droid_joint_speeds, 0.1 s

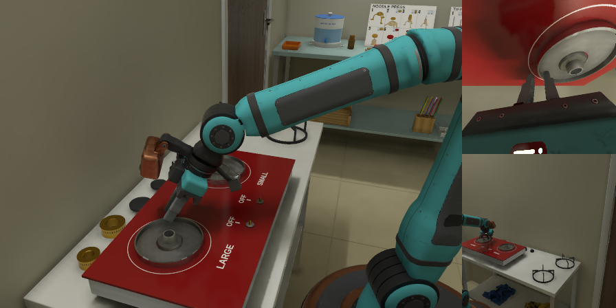R joints -11 -12 123 4 38 -8, 611 113 102, 50 14 -86, -28 96 -1, 20. Camera 381 733 593, 14 -87 -47, -99 -16 0

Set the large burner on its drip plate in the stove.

[-0.09, 0.21, -0.25, -0.75, 0.13, 1.40, 0.78]
